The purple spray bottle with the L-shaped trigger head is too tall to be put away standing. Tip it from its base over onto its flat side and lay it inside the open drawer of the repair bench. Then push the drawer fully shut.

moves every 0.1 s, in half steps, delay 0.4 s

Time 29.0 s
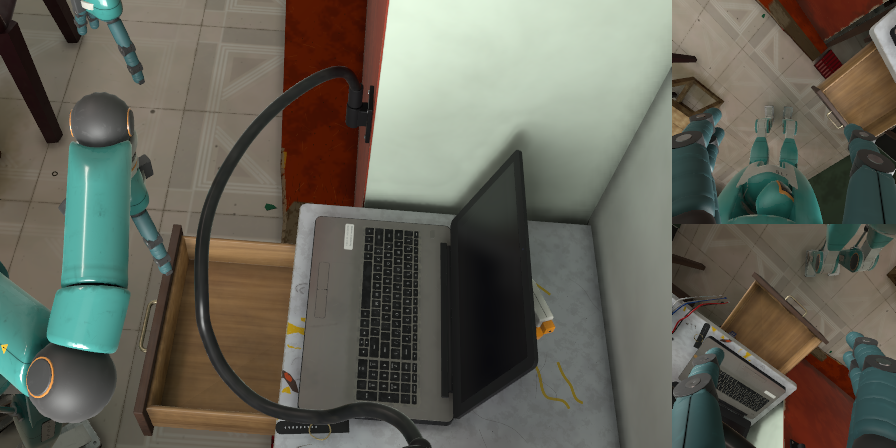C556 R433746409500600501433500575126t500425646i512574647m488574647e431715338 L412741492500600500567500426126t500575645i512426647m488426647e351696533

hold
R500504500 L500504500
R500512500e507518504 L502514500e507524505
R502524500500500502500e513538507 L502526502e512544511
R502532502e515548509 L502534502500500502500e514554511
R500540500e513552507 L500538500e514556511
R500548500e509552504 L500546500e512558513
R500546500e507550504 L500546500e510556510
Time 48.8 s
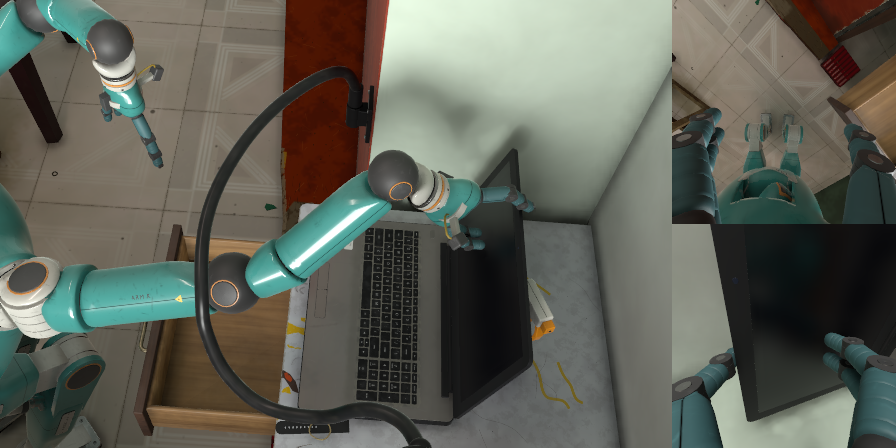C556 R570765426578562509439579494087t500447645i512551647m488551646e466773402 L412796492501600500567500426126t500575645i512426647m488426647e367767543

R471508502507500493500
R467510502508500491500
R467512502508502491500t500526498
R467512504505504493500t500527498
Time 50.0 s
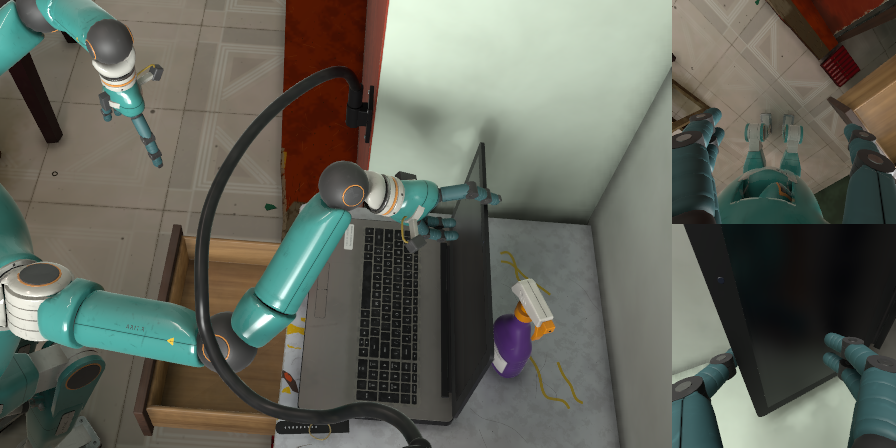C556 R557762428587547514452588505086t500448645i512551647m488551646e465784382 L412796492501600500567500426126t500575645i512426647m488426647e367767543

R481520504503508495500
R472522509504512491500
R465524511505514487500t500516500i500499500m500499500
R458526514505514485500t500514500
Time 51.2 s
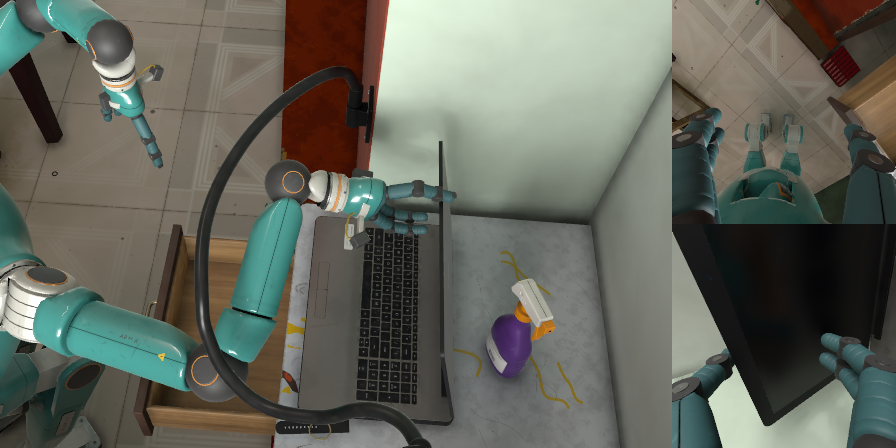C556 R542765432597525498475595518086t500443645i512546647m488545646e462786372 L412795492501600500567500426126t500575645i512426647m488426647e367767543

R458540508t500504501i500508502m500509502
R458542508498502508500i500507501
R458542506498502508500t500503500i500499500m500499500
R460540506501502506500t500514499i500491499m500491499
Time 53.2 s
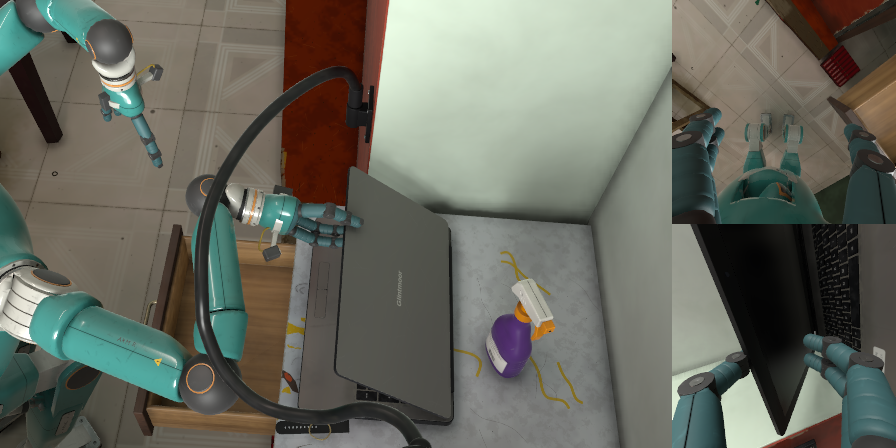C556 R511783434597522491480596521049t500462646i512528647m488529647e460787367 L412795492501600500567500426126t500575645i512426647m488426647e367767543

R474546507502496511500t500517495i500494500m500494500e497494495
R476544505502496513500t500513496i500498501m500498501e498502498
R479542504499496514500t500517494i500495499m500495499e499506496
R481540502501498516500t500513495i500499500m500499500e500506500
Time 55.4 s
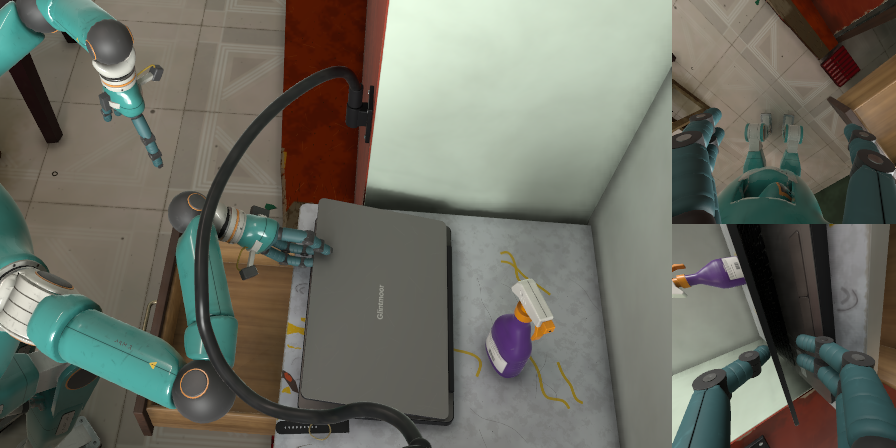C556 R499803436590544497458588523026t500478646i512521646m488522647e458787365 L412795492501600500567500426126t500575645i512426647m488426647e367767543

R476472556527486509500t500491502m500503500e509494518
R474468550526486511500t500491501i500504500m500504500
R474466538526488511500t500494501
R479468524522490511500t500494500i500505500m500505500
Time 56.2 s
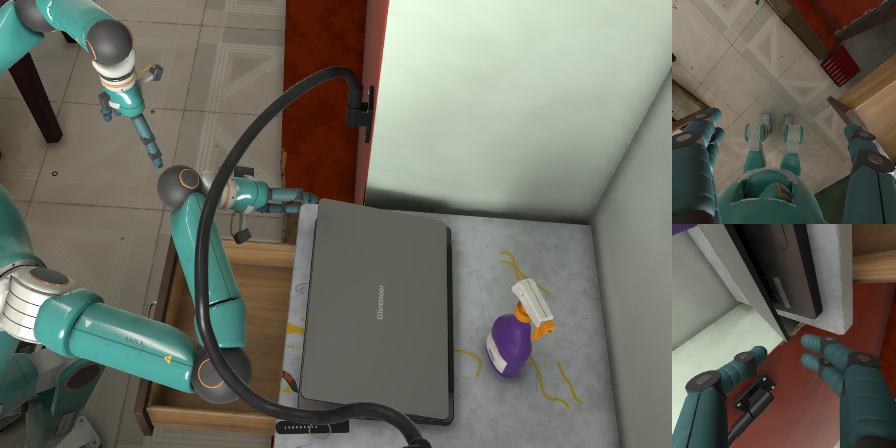C556 R491793457581550529442571539037t500472645i512527646m488527647e463792374 L412795492501600500567500426126t500575645i512426647m488426647e367767543

hold
R493480513505496507500t500497500i500503500m500503500
R488460528507494514500t500496500i500504500m500504500
R491456537513490515500t500495500i500505500m500505500
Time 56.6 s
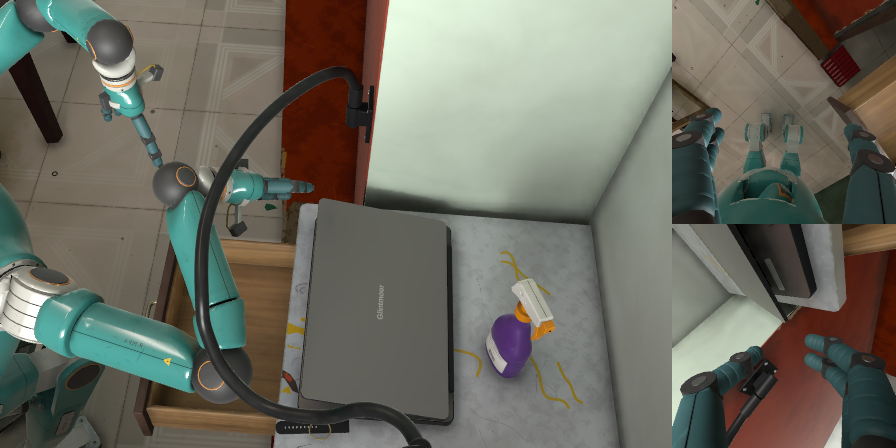C556 R488789459578550536438566543045t500469645i512530647m488530647e463792374 L412795492501600500567500426126t500575645i512426647m488426647e367767543

R499462536518486510500
R516478524523482498500t500495500i500505500m500505500
R529492510523480488500
R537498497515480478500t500494500i500506500m500506500
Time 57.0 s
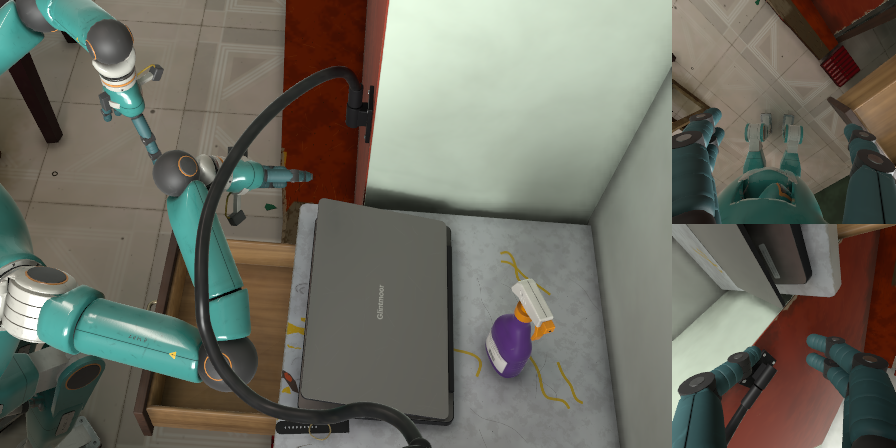C556 R487783464574554541432559543050t500466645i512533646m488533647e465792379 L412795492501600500567500426126t500575645i512426647m488426647e367767543

R541498490506482471500t500496500i500504500m500504500
R540496485496486469500t500494500i500506500m500506500
R536496483486490469500t500497500i500504500m500504500
R532494482480492469500t500494500i500506500m500506500
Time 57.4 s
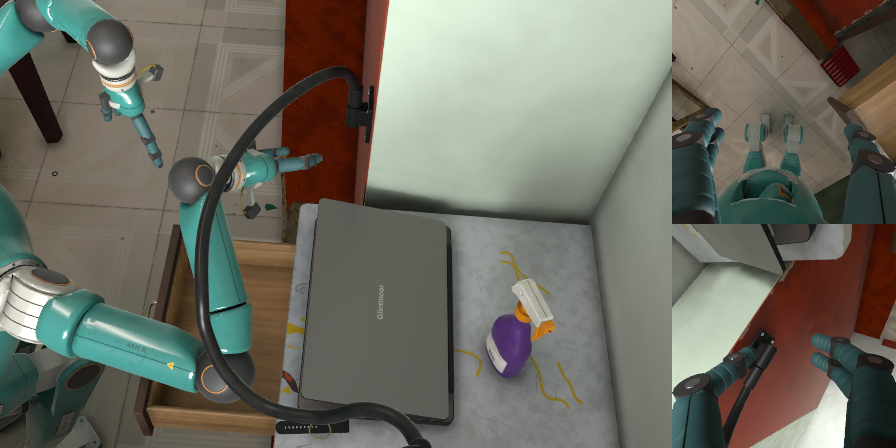C556 R492779468568542560429557541061t500460645i512538646m488538647e462797372 L412795492501600500567500426126t500575645i512426647m488426647e367767543

R530494482479494471500t500497500i500504500m500504500
R531496480477494473500t500494500i500506500m500506500
R531496480474496475500t500497500i500504500m500504500
R529496479472496476500t500494500i500506500m500506500
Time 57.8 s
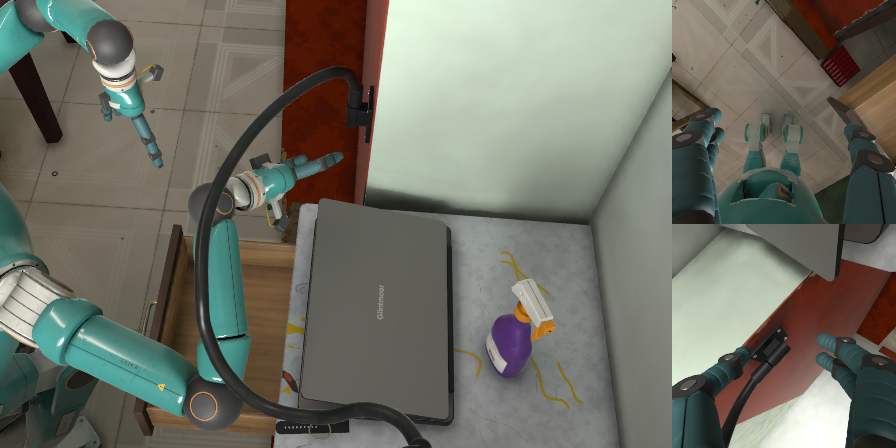C556 R500777465571531563441576529072t500455645i512544647m488544647e459801365 L412795492501600500567500426126t500575645i512426647m488426647e367767543

R529496477472496478500t500497500i500503500m500503500
R529498475472496478500t500493500i500506500m500506500
R529498475472496478500t500497500i500503500m500503500
R530498473472496478500t500494500i500507500m500507500
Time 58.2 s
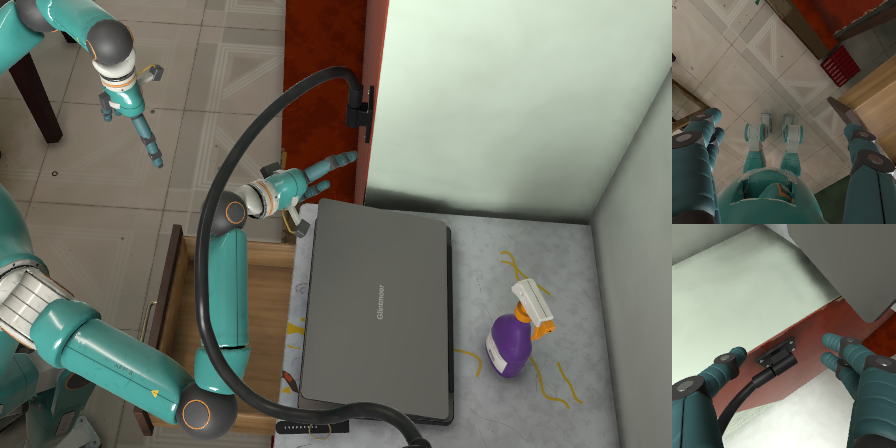C556 R506776460574529560457590510083t500450645i512550647m488550647e457800362 L412795492501600500567500426126t500575645i512426647m488426647e367767543

R531498469469494480500t500498500i500502500m500502500
R533500466469494480500t500493500i500507500m500507500
R536500464471496480500t500497500i500503500m500502500
R536504460471496480500t500493500i500507500m500507500
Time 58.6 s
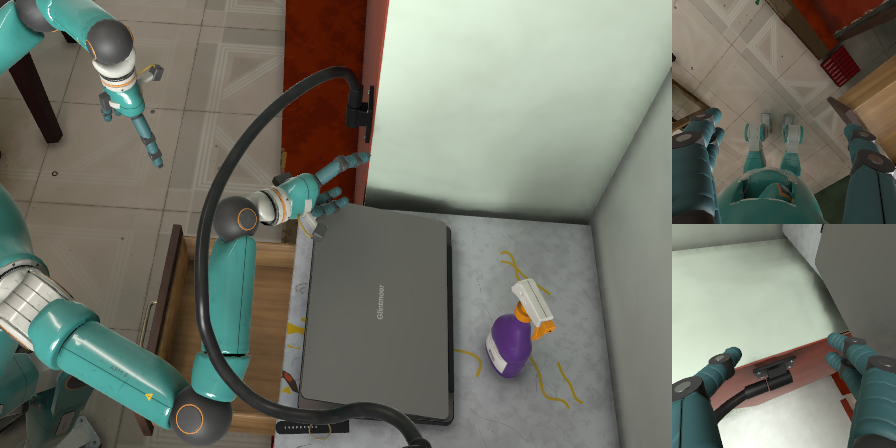C556 R512776455577529557470595491092t500445645i512554647m488554647e456799360 L412795492501600500567500426126t500575645i512426647m488426647e367767543

R537506458469496480500t500497500i500503500m500503500
R540510455469496482500t500495500i500505500m500505500
R540512451469494482500m500503499
R541514449469494482500
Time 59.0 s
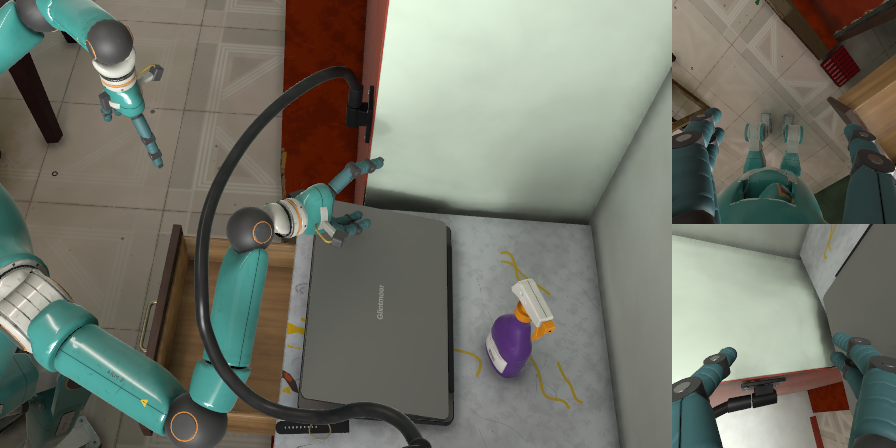C556 R520776448579530553486594469103t500439646i512560647m488559647e454799357 L412795492501600500567500426126t500575645i512426647m488426647e367767543

R543516447469496480500
R543520447469496482500
R541522447469496484500
R539524447467496483500
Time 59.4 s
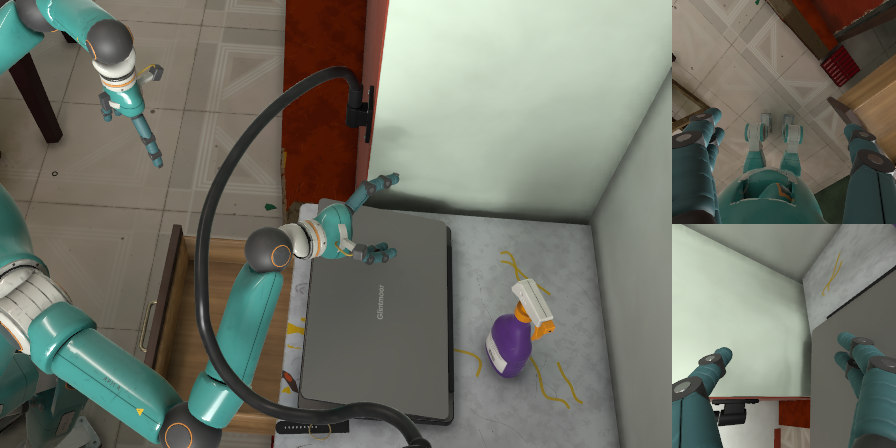C556 R528778437581531550501585447114t500434645i512565647m488564647e452802354 L412795492501600500567500426126t500575645i512426647m488426647e367767543

R539524447467496483500
R539524447466496485500
R539524447466498485500
R539522447466498487500
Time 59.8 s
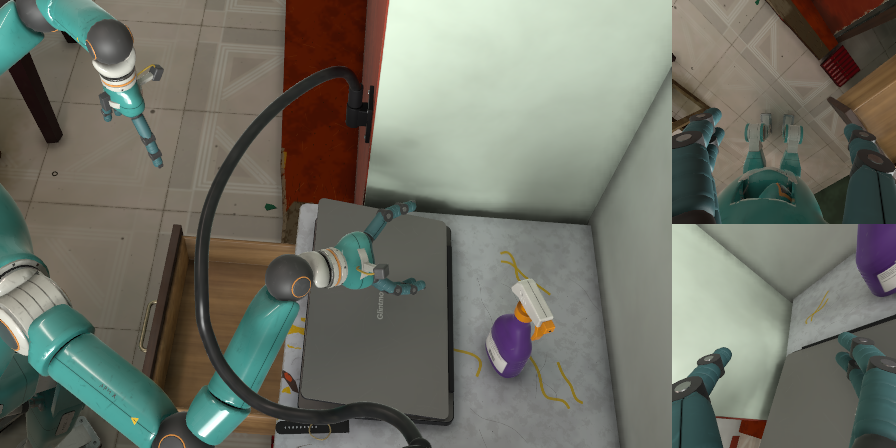C556 R538782425584531545513568428115t500434645i512565647m488565646e450806351 L412795492501600500567500426126t500575645i512426647m488426647e367767543

R538520444465498489500
R536516442465496491500
R535516438465496491500
R531516437467498491500
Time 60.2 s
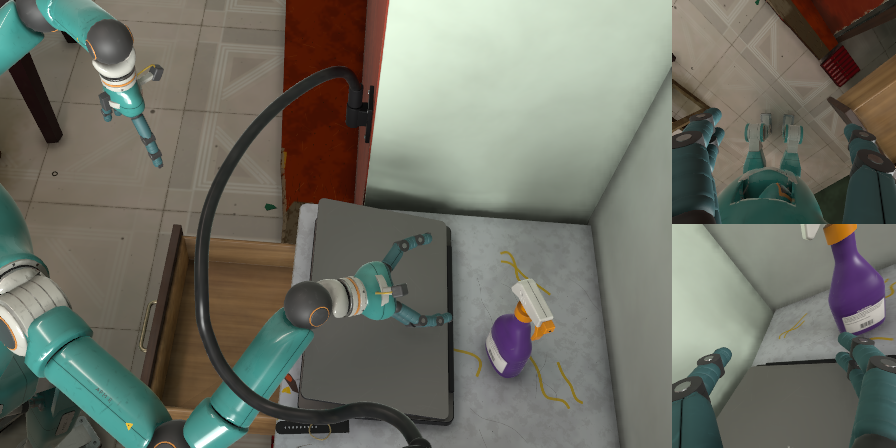C556 R547788413586532539522546414115t500434645i512565647m488565646e447807348 L412795492501600500567500426126t500575645i512426647m488426647e367767543

R525516436471498492500
R520514441475496491500
R516514448481496494500
R508508471489498496500
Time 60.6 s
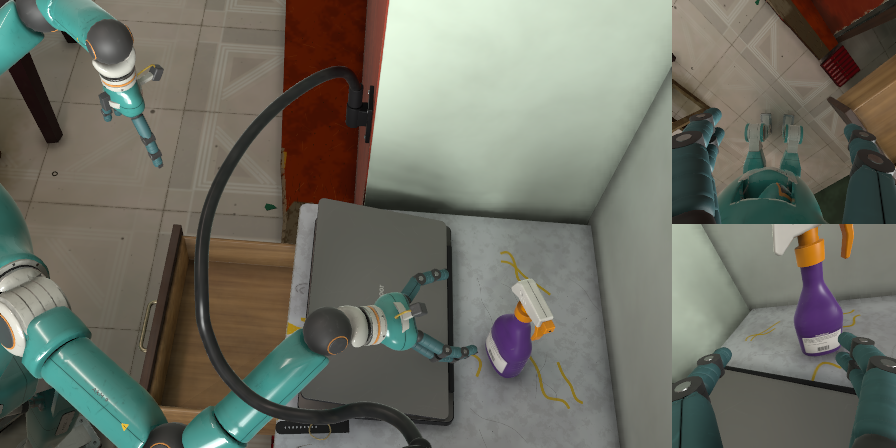C556 R555792400588536532527520406115t500434645i512565647m488565646e446805346 L412795492501600500567500426126t500575645i512426647m488426647e367767543

R502502490
hold
hold
R522504515500498502500t500503500i500497500m500497500
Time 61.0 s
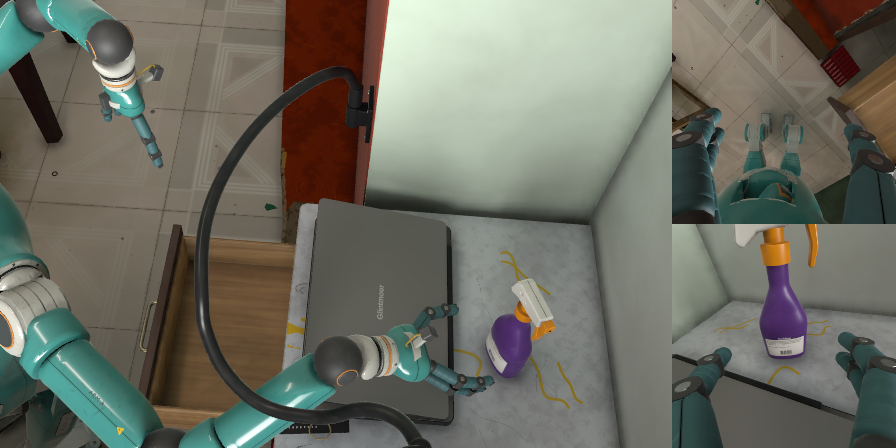C556 R559795388589536528530502405115t500434645i512565647m488565646e444805344 L412795492501600500567500426126t500575645i512426647m488426647e367767543

R544510525497494504500t500506501m500496501
R554516527497492504500t500504500m500496500
R554520525t500504500i500496500m500495500
R549520522500498502500i500496500m500496500
R539520518i500496500m500495500
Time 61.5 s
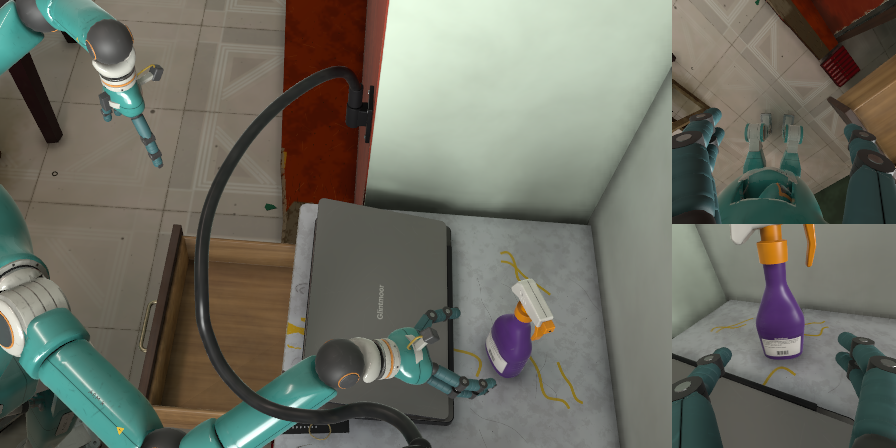C556 R562795390588537529531501405112t500435646i512564647m488564646e447801347 L412795492501600500567500426126t500575645i512426647m488426647e367767543

R533514511t500502500i500496500m500495500
R525508507500500498500t500502500i500496500
R513504505t500503500i500496500
Rt500503500
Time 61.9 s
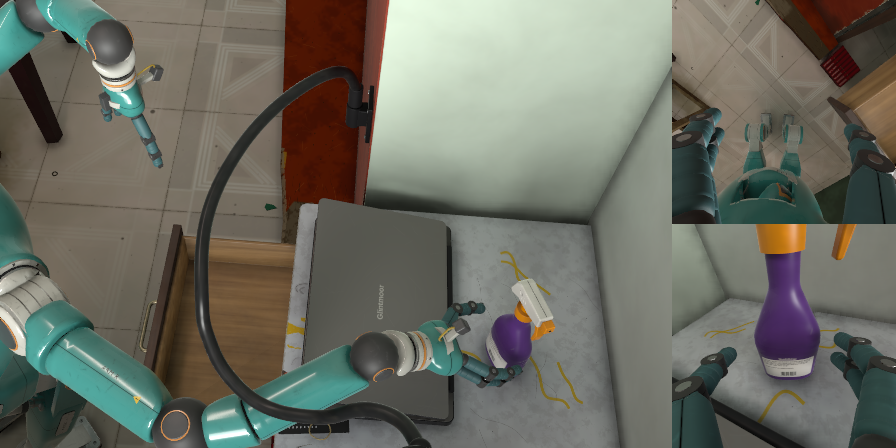C556 R572799394587539531534500406103t500440646i512560647m488559647e452794353 L412795492501600500567500426126t500575645i512426647m488426647e367767543

Rt500501500m500498500
R500500500t500507501i500494501m500492501
Rt500502500i500497500m500497500
Rt500504500i500496500m500495500
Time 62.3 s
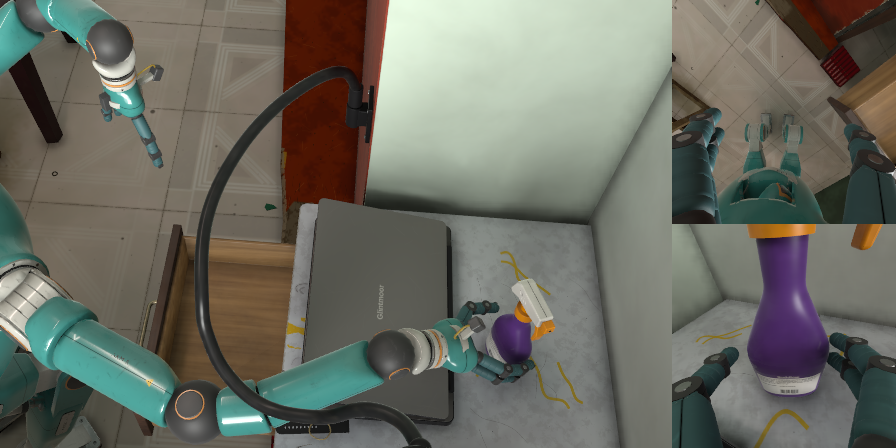C556 R577801395587538531534500406096t500442646i512556647m488554647e455793359 L412796492501600500567500426126t500575645i512426647m488426647e367767543

Rt500502499i500497499m500501499
Ri500497500m500501500
Rt500503500i500496500
Rt500504500i500500499m500501500
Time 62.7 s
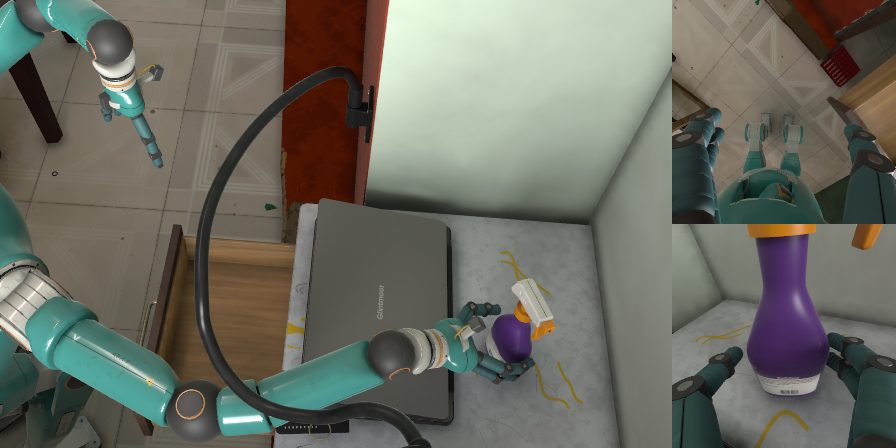C556 R577801395587538531534500406087t500447646i512551647m488551647e455793359 L412795492501600500567500426126t500575645i512426647m488426647e367767543

Ri500501500
Rt500503500i500501500
Rt500502500
Rt500502500
Rt500502500
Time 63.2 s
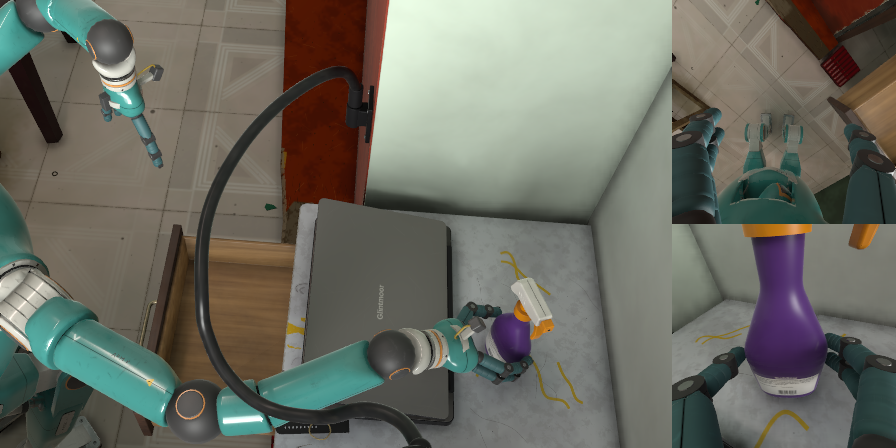C556 R577801395587538531534500406082t500451646i512549646m488552647e455793359 L412796492501600500567500426126t500575645i512426647m488426647e367767543

Rt500498500i500499500m500498500
Rt500508500i500491500m500491500
Rt500518498i500484499m500484500
Rt500524496i500480498m500480499
hold
R502494492500500498500t500525495i500477498m500478498
R503486486501500496500
R495476495503498495500t500526495i500478498m500479498
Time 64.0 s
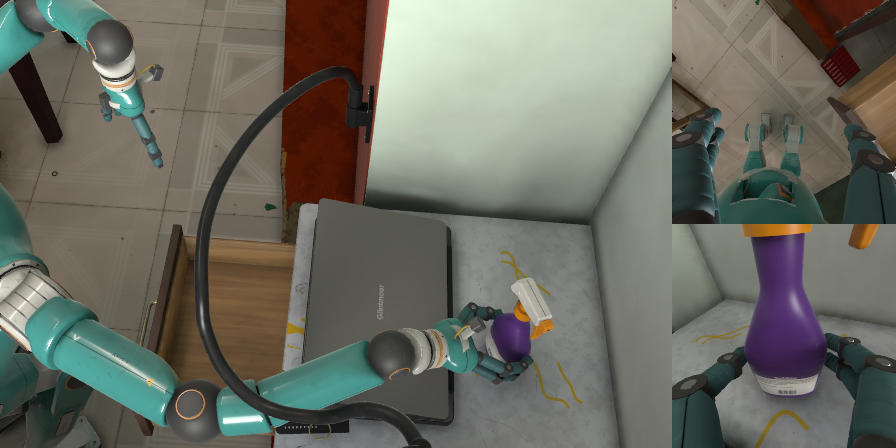C556 R577801395587538531534500406075t500456646i512547647m488548647e455793359 L412795492501600500567500426126t500575645i512426647m488426647e367767543

R484466509507494495500
R471466525509494496500
R462472539511494498500
R457472542510494500500
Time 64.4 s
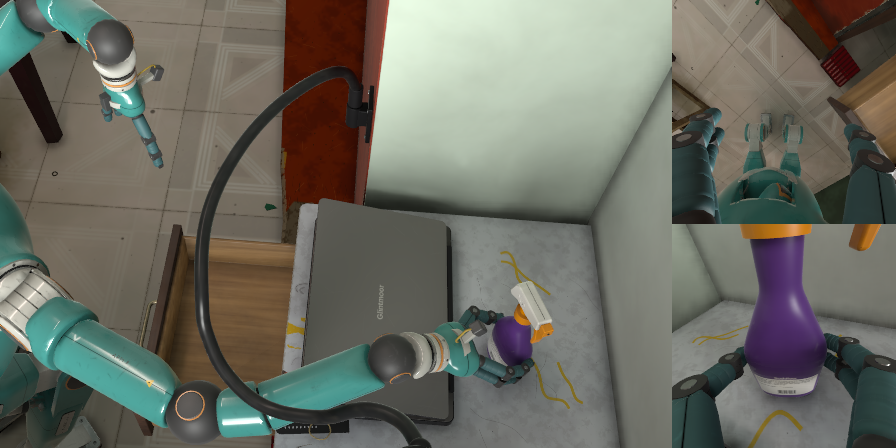C556 R578800393587537531534500406073t500456645i512546646m488547647e455793358 L412796492500600500567500426126t500575645i512426647m488426647e367767543

R458468535510496500500
R474478517
R491490504502500498500
hold
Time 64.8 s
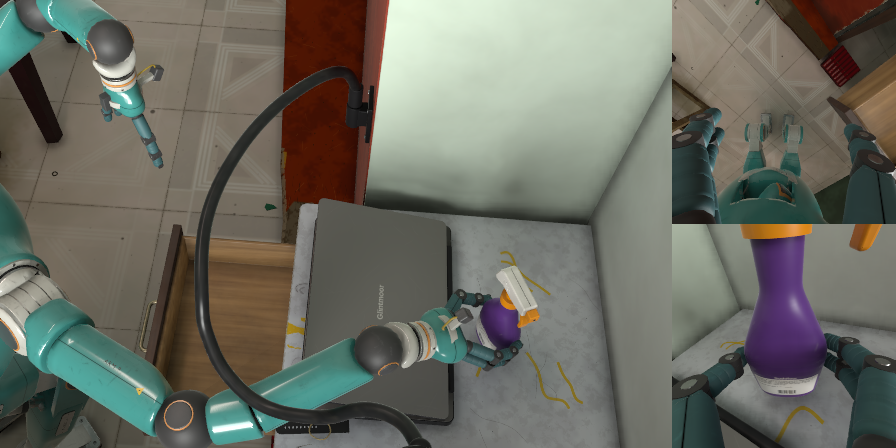C556 R571794401586533538538506408073t500456645i512546646m488547647e452792354 L412796492500600500567500426126t500575645i512426647m488426647e367767543

hold
hold
R498496500
R486492509506498501500 L500502498t500495500i500505500m500505500
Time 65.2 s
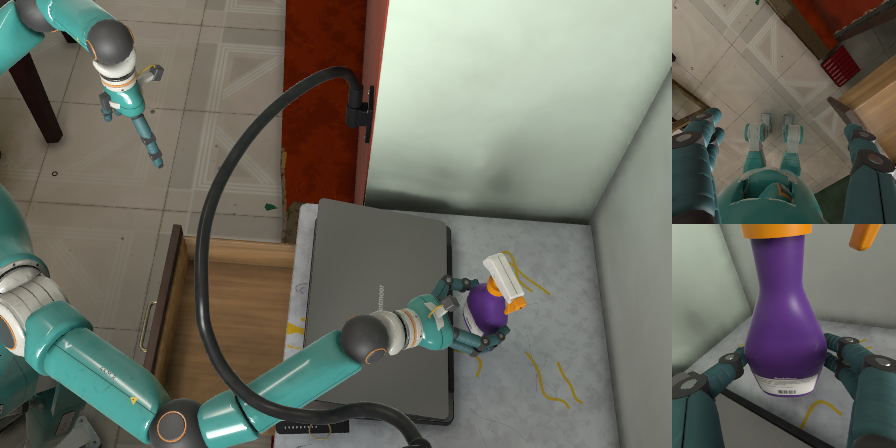C556 R567791404586531540539509408073t500456645i512546646m488547647e450793351 L412796492500600500567500426126t500575645i512426647m488426647e367767543

R464484526516498501500 L499508494499502496500e495500505
R442474535524498503500 L498512487497502493500t500495500i500505500m500505500e490496508
R425466538532496504500 L498514487495502493500t500496500i500504500m500504500e490496508
R415460540536496503500 L499516485495502493500t500496500i500504500m500504500e490496508
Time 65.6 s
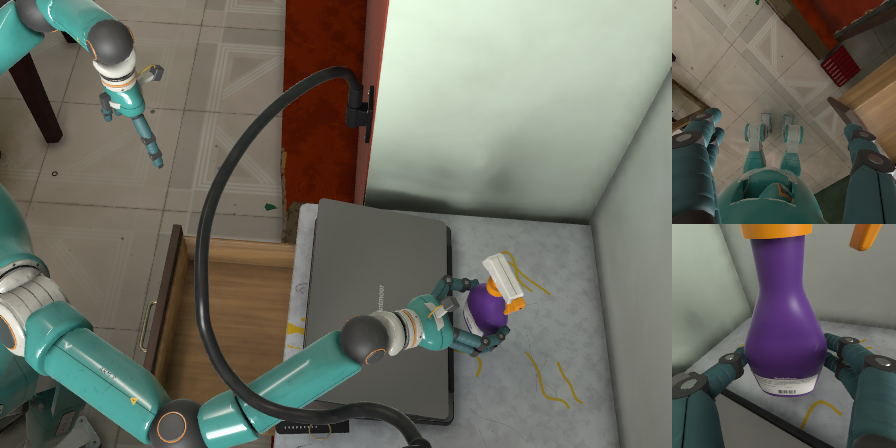C556 R566791404586531540539510409073t500456645i512546646m488547647e450793351 L412796492501600500567500426126t500575645i512426647m488426647e367767543

R408462543536498505500 L499518484495502493500i500504500m500504500e490496508
R405460544533498507500e485548493 L500516482496504491500t500497500i500504500m500504500e489494506
R404462540531498508500 L500518482494504491500i500504500m500504500e490498508
R403466538530500512500 L500522482494504491500t500497500i500504500m500504500e492506511
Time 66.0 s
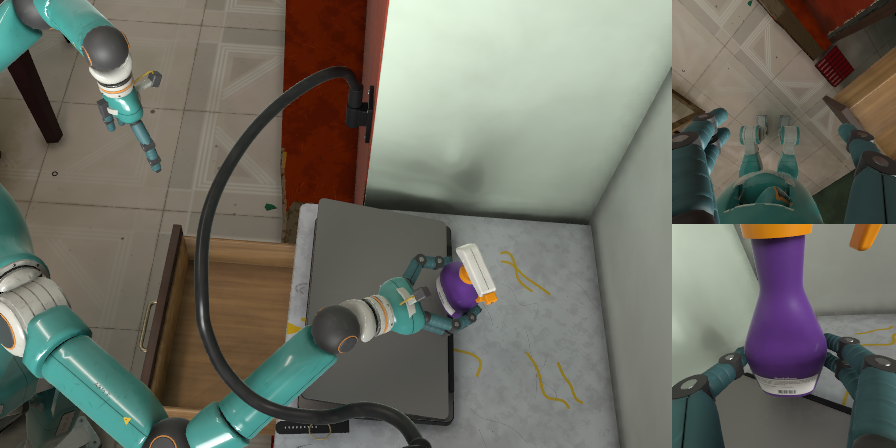C556 R553785412584524548541529414073t500456645i512546646m488547647e447801347 L412799489505600498566495425118t500568646i512433647m488433647e365766545

R399470537528500514500 L498522479494504491500t500497500i500504500m500504500
R395472534527500516500 L498522477494504489500t500497500i500504500m500504500
R396478530527502520500 L499524475492504488500t500497500i500504500m500504500
R397482524524504523500 L499526475492506488500t500497500i500504500m500504500
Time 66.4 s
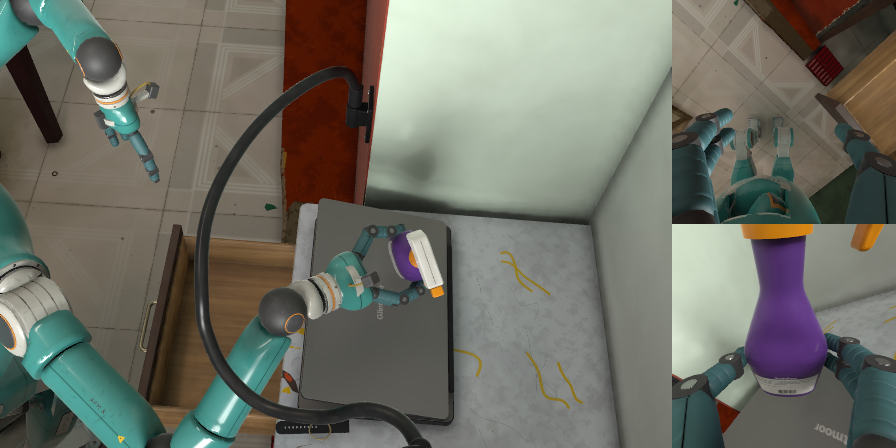C556 R532777421583516554539552424073t500457645i512546646m488547647e443812345 L413803485511599494564488424109t500565646i512438647m488438647e363766546

R402490519523504527500 L496526477494506489500t500497500i500504500m500504500
R414498513520506533500 L497526475494504489500t500497500i500504500m500504500e507536507
R429506506513506535500 L499524475493504486500t500497500i500504500m500504500e505534507
R444514505509506535500 L499524475493506486500t500496500i500504500m500504500
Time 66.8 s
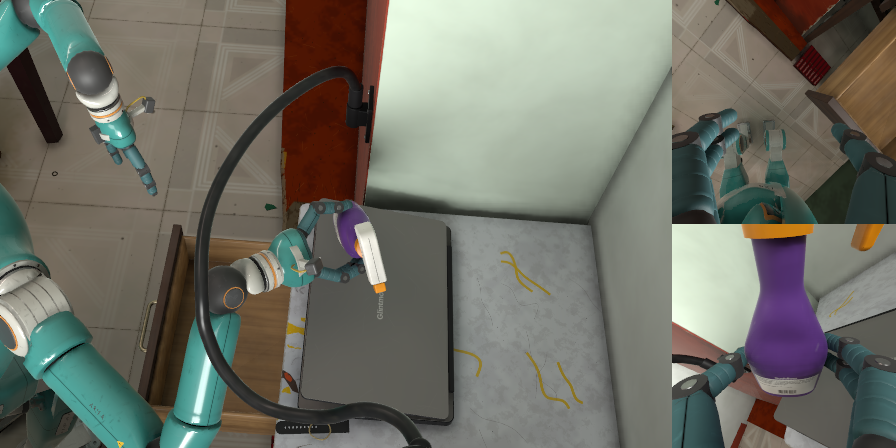C556 R509772428582515555530572437073t500457645i512547647m488547647e443817345 L413808480519597488559479422101t500561646i512443647m488443647e363769548

R455520503509506536500 L497524475494506489500i500504500m500504500
R461524500507508538500 L496526477494504489500t500496500i500504500m500504500
R465526501505508538500 L498524477494504489500t500496500i500505500m500505500
R467530502503508535500 L498522477492506488500t500496500i500505500m500505500
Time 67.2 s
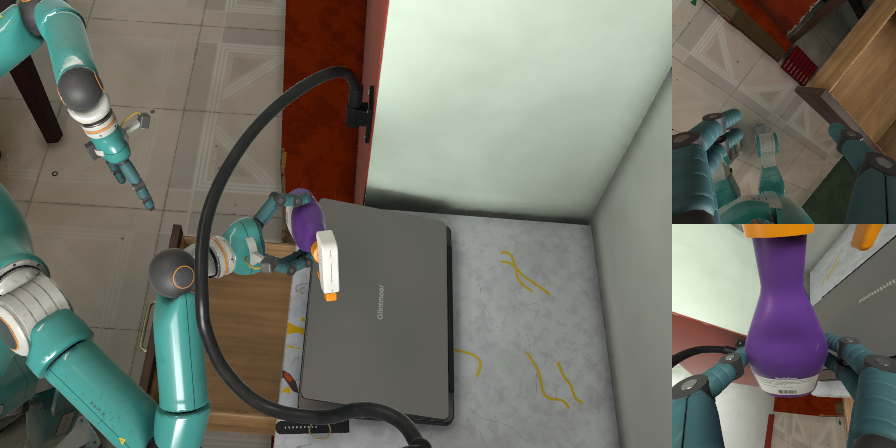C556 R492773430580526555508585447073t500457645i512547647m488547647e445813347 L413813474528594483554469421093t500557646i512447647m488447647e364775549

R467532502503510535500 L497522475492506488500t500496500i500505500m500505500
R467536502503510535500 L496522477495506487500t500496500i500505500m500505500
R467538502503512535500 L498522477495506487500t500496500i500505500m500505500
R467540502501512537500 L498522477494506489500t500496500i500505500m500505500
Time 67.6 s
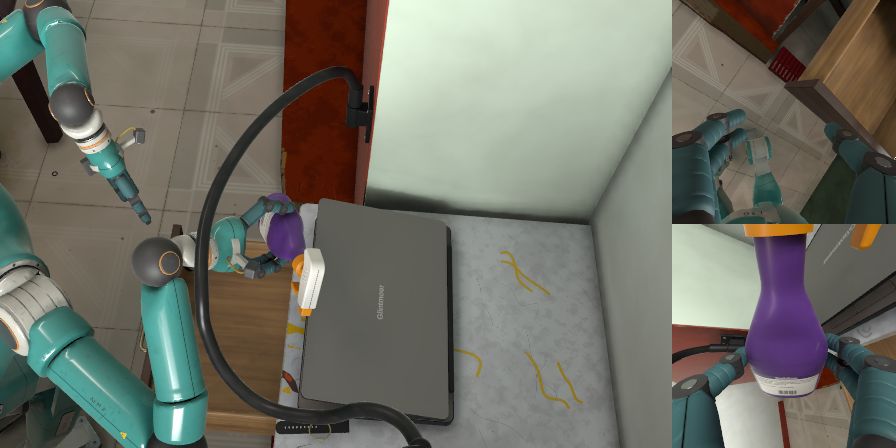C556 R483779430573545552481586453073t500457645i512547647m488547647e447808348 L413819469536591477548462421083t500552646i512452647m488452647e364780550

R469540502501512537500 L498522479494506489500t500496500i500505500m500505500
R469540502501512535500 L498520479495504487500t500496500i500505500m500505500
R469542502501514535500 L498520477495504487500t500497500i500505500m500505500
R469542502501514535500 L500520480494506489500t500496500i500505500m500505500
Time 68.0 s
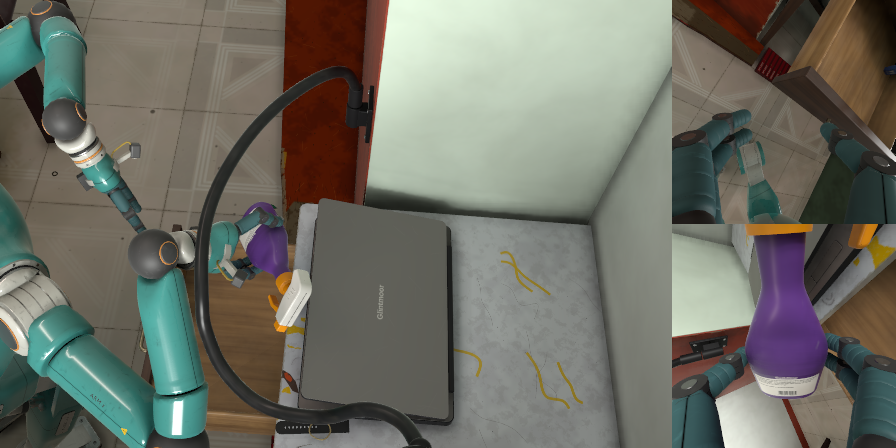C556 R476788431562562548454578458073t500457645i512547647m488548647e448804348 L412824464543586472540454421073t500548646i512458647m488458647e365785551

R471544500501514535500 L502520480494506489500t500496500i500505500m500505500
R472546498501514535500 L502518482495504487500t500495500i500505500m500505500
R474548499502516533500 L502516482496504487500t500495500i500505500m500505500
R476552497502516533500 L503514484496504489500t500495500i500505500m500505500
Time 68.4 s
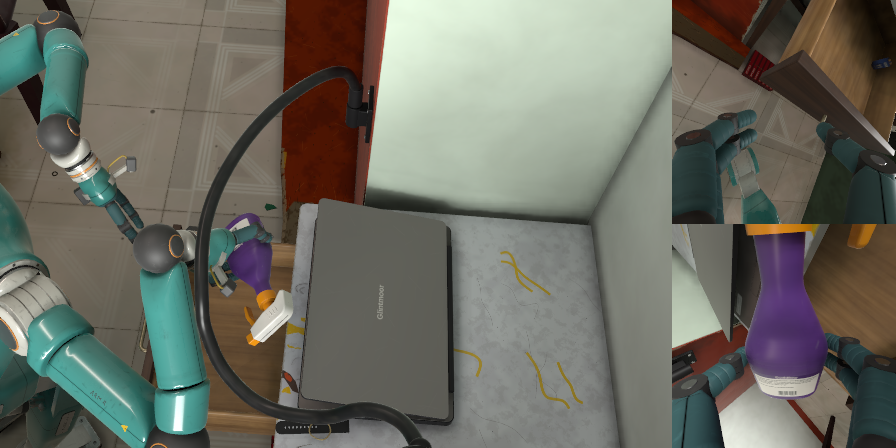C556 R469798431548576544430563466073t500457645i512547647m488547647e448802348 L412828459550580466532447422063t500544646i512464647m488464647e366791550

R478554496503514535500 L505512487496504489500t500495500i500505500m500505500
R481560492504514533500 L505512487496504489500t500495500i500506500m500506500
R486566489504516533500 L504508489498504489500t500495500i500506500m500506500
R490564488504516529500 L506508491498502491500t500494500i500506500m500506500e500510498
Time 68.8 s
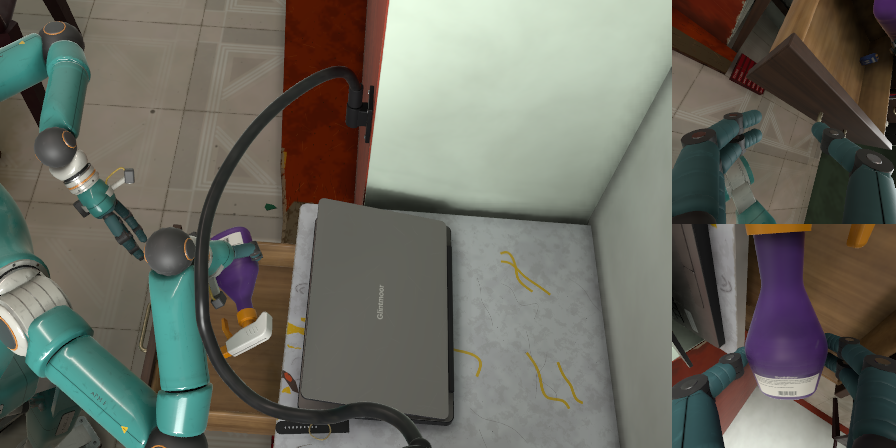C556 R462810431531586540413543476073t500457645i512547647m488547647e447804348 L413832454555574462524442422052t500538646i512469647m488469647e366798550

R493558486505512525500 L507506493498502491500t500494500i500506500m500506500e500508498
R494550489504510521500e471534484 L509504494500502492500t500494500i500506500m500506500
R496542491501508515500 L507504495499502494500t500494500i500506500m500506500
R497528493500504508500 L505504497499502496500t500494500i500506500m500506500
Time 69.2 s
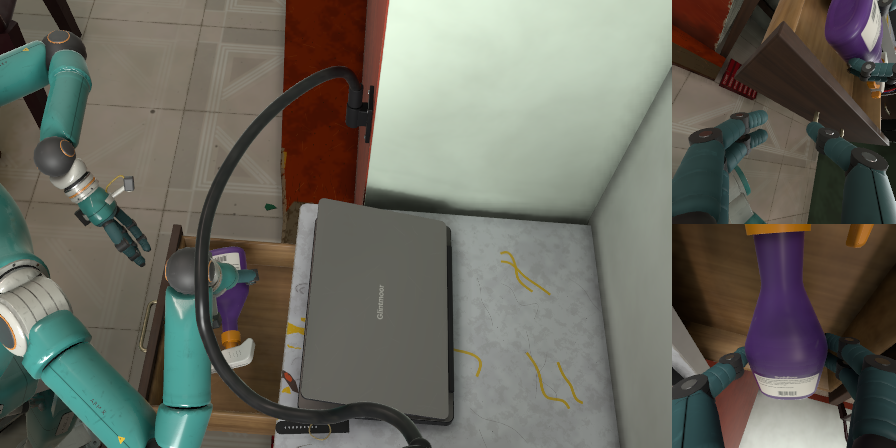C556 R459825429513590541403519488073t500457645i512547647m488547647e443814345 L414834452560569459517438423040t500532646i512476647m488476647e366803549

R498512498 L502502498500500498500t500494500i500506500m500506500
L500500500t500494500i500506500m500506500
Lt500494500i500505500m500505500
Lt500494500
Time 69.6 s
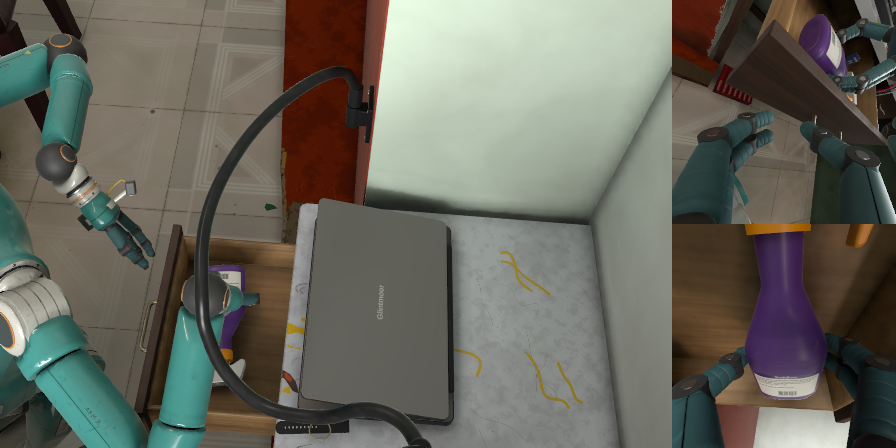C556 R457836427503590543400506495073t500457645i512547647m488547647e437822341 L416835450563565457513437423026t500525646i512482647m488482647e366805549

Lt500494500
hold
R500500500 L500500500t500495498i500504498m500504498
R500506500 Lt500497500i500501500m500501500
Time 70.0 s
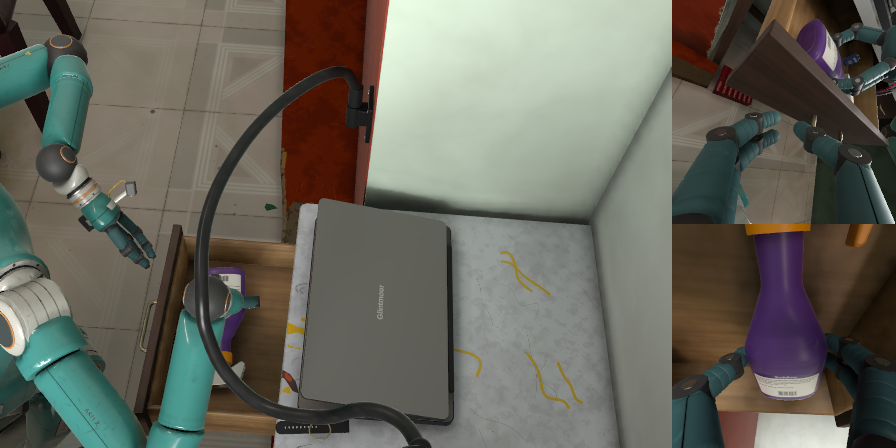C556 R457837427503590543400505495073t500457645i512547647m488547647e436824341 L416835450563565457513437423012t500518646i512489647m488489647e366805549

R500508498 Lt500498500
R498508498
R498508500 Li500499500m500499500
R500508500
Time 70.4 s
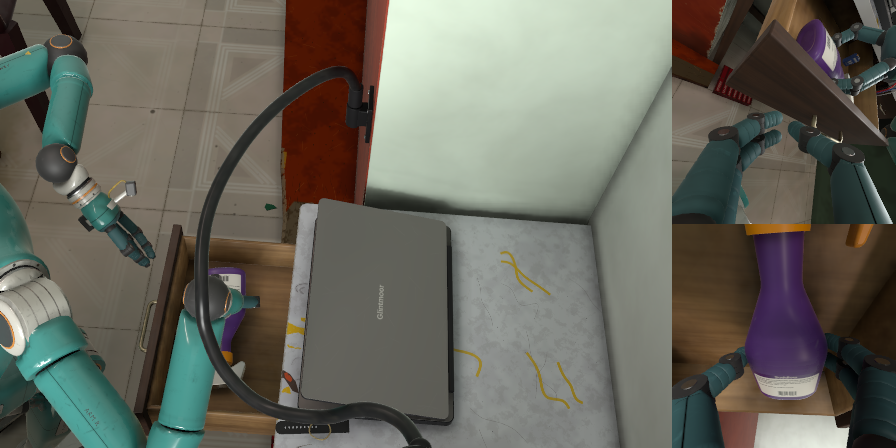C556 R457837427503590543400505495073t500457645i512547647m488547647e436824341 L416835450563565457513437423004t500512645i512491646m488491646e366805549

R500508500
R500508500
R500496500
hold
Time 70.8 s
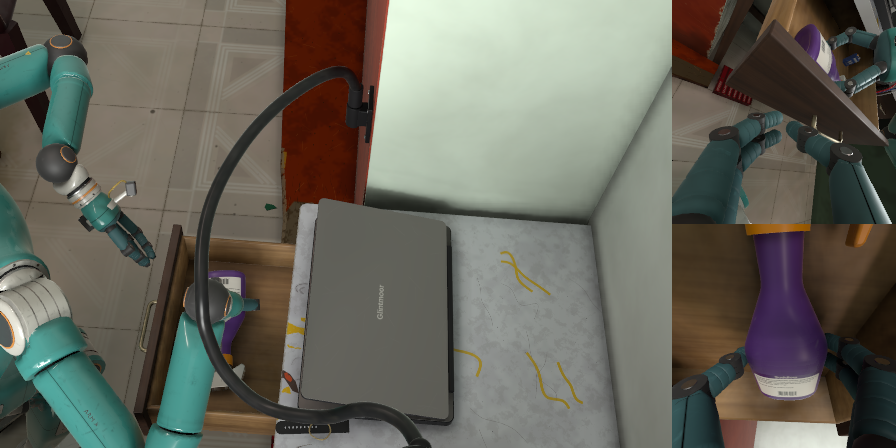C556 R457840427503590543400505495073t500457645i512547647m488547647e434825341 L416835450563565457513437423004t500511646i512490647m488490647e366805549

hold
hold
hold
hold
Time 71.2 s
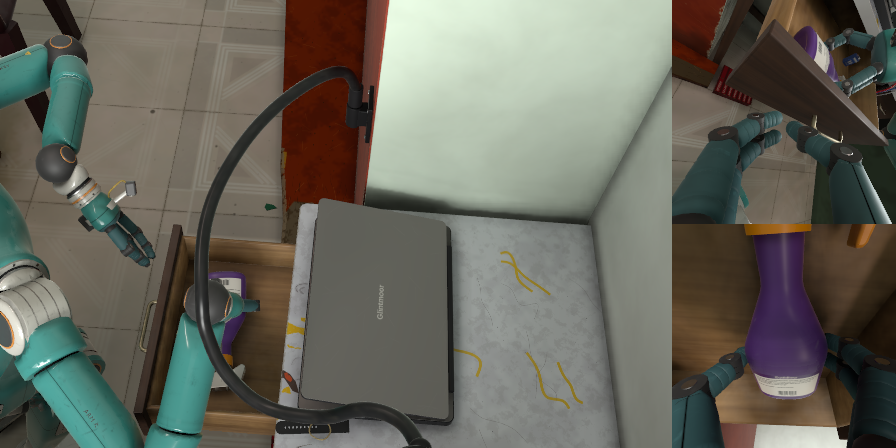C556 R457841427503590543400505495073t500457645i512547647m488547647e434825340 L416835450563565457513437423004t500511646i512490647m488490647e366805549

R500500500t500521497i500481498m500482499
Rt500509500i500492500m500492500
Rt500499500i500501500m500501500
Rt500498500i500502500m500502500
Rt500498500i500503500m500503500
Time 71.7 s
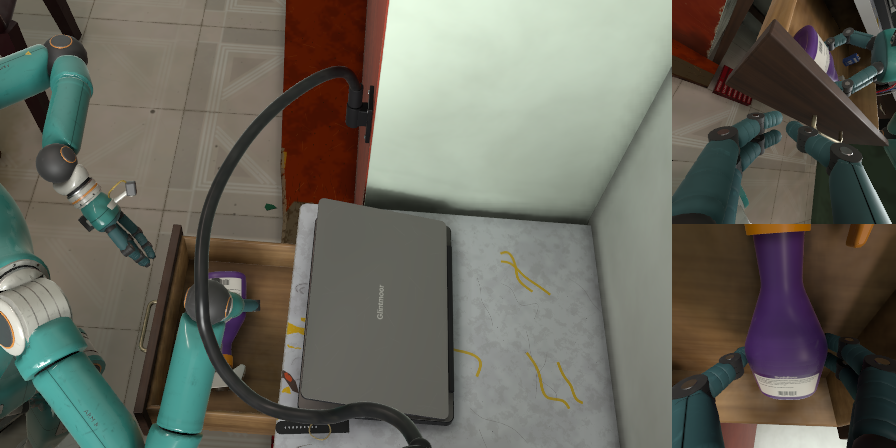C556 R457841427503590543400505495073t500457645i512547647m488547647e434825341 L416835450563565457513437423004t500511646i512490647m488490647e366805549

Rt500497500i500504500m500504500
Rt500491500i500506500m500506500
Rt500493500i500504500m500504500
Ri500501500m500501500
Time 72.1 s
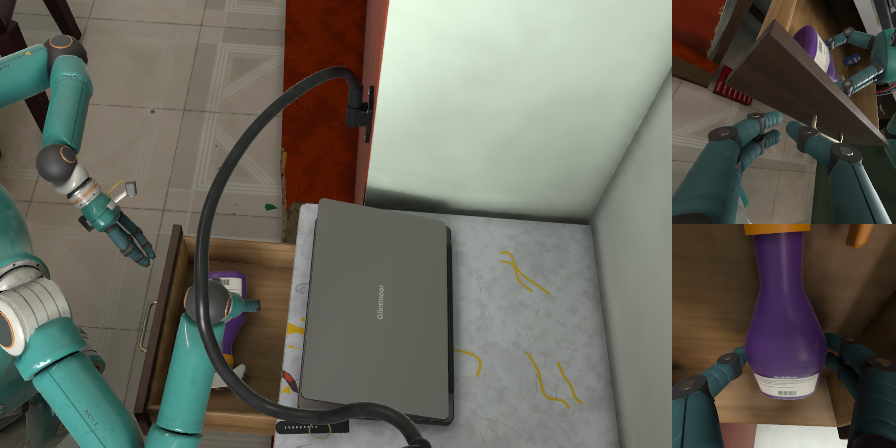C556 R457841427503590543400505495078t500454645i512549647m488549647e434825341 L416835450563565457513437423004t500511646i512490647m488490647e366805549

Rm500498500
R498498498t500498500i500501500m500501500
R500482490t500495500i500504500m500503500
R500462482
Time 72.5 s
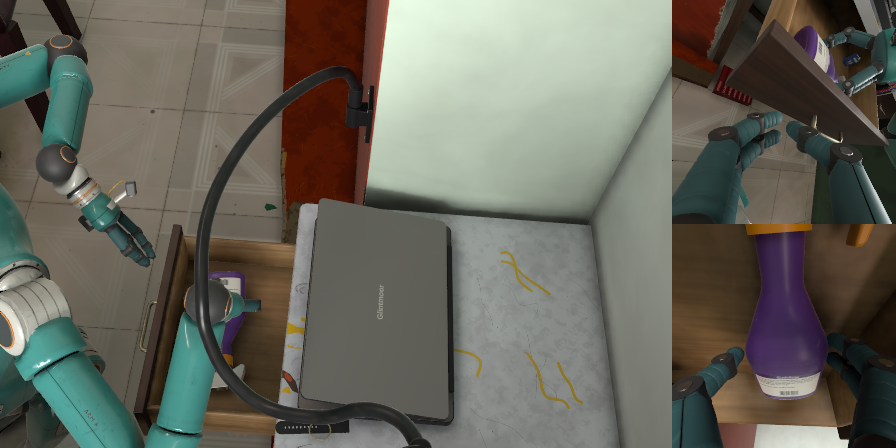C556 R457841427503590543400505495090t500447646i512554647m488554647e434825341 L416835450563565457513437423004t500511646i512490647m488490647e366805549

R496442477500502498500e502468488
R492428478503502496500e503456484
R486418489505500493500
R481414502508502491500
R480422510508502491500
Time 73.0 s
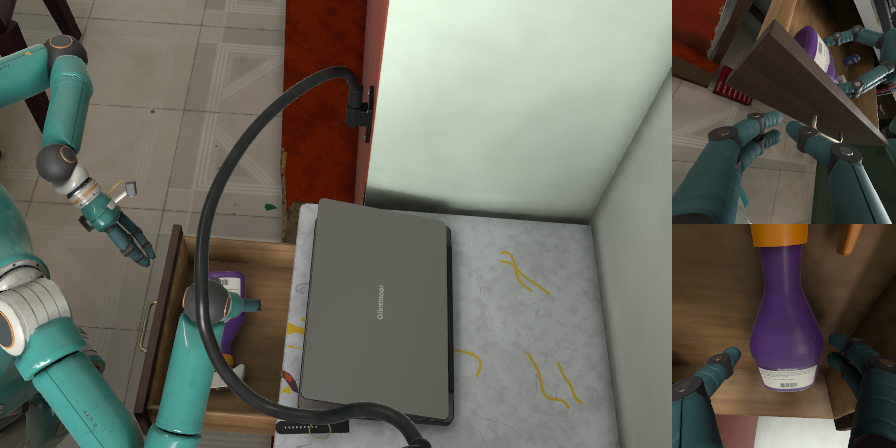C556 R457836425503590543400505495096t500443646i512556647m488556647e434824340 L416835450563565457513437423004t500511646i512490647m488490647e366805549

R481434513505502493500
R488460508505502495500
R495486503502500498500
hold
